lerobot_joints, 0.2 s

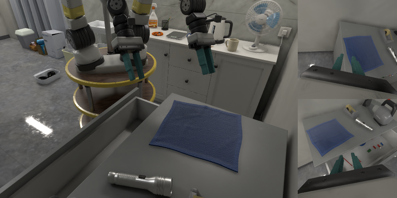R joints -26 13 8 120 -60 24 51, 587 70 315, 61 14 -78, 43 -88 19, 30. L joints 13 6 -8 118 -2 17 8, 600 350 315, 59 11 -80, 43 -88 19, 31. Camera 1225 -28 654, -81 18 -56, 22 98 0
{"right_j1.pos": -25.6, "right_j2.pos": 13.4, "right_j3.pos": 7.6, "right_j4.pos": 120.4, "right_j5.pos": -60.0, "right_j6.pos": 23.9, "right_j7.pos": 51.1, "right_grip.pos": 28, "left_j1.pos": 12.7, "left_j2.pos": 5.7, "left_j3.pos": -7.6, "left_j4.pos": 118.4, "left_j5.pos": -1.7, "left_j6.pos": 16.7, "left_j7.pos": 8.0, "left_grip.pos": 28}

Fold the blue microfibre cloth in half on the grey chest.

{"right_j1.pos": -20.3, "right_j2.pos": 17.6, "right_j3.pos": 10.6, "right_j4.pos": 116.9, "right_j5.pos": -54.9, "right_j6.pos": 17.8, "right_j7.pos": 40.5, "right_grip.pos": 32, "left_j1.pos": -3.5, "left_j2.pos": 13.2, "left_j3.pos": -19.3, "left_j4.pos": 112.8, "left_j5.pos": -23.5, "left_j6.pos": 16.8, "left_j7.pos": 38.8, "left_grip.pos": 32}
